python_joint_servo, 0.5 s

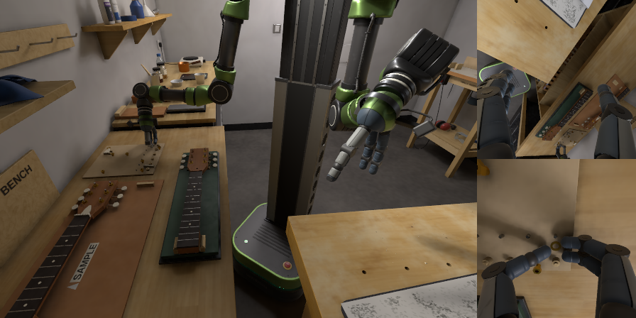R joints 58 5 88 42 -101 84, 357 -519 10, 2 3 -100, -72 -69 -4, 13, tips 0 -16 130, 12 15 131, -12 14 130. L joints 32 -3 141 40 -92 149, 441 323 274, 27 -9 -96, 91 -31 29, 126, tips 0 75 145, 12 -74 147, -12 -74 147. Torso joints 756. Base. Camera 880 360 557, -67 -49 -56, -58 81 -2
right.servo_j([1.014, 0.091, 1.542, 0.729, -1.759, 1.459])
right.gripper.move(0.013)
right.move_thumb(0.000, -0.016, 0.130)
right.move_index(0.012, 0.015, 0.131)
right.move_middle(-0.012, 0.014, 0.130)
left.servo_j([0.555, -0.060, 2.457, 0.704, -1.612, 2.593])
left.gripper.move(0.126)
left.move_thumb(0.000, 0.075, 0.145)
left.move_index(0.012, -0.074, 0.147)
left.move_middle(-0.012, -0.074, 0.147)
torso.move(0.756)
base.move(0.000, 0.000, 0.000)

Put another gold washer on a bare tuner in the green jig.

right.servo_j([1.009, 0.085, 1.541, 0.720, -1.738, 1.457])
right.gripper.move(0.014)
right.move_index(0.012, 0.014, 0.131)
left.servo_j([0.554, -0.060, 2.457, 0.703, -1.611, 2.593])
